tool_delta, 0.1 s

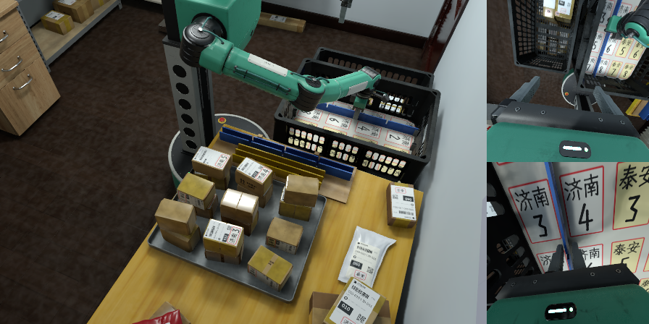R 492 1221 1211, 0 100 1, -39 0 -92, 18. L 410 871 1445, 0 100 0, -39 0 -92, 110. Base. Camera 1916, 0 79 61, 100 0 0

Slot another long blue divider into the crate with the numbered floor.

R499500485 L500500500 B500500500
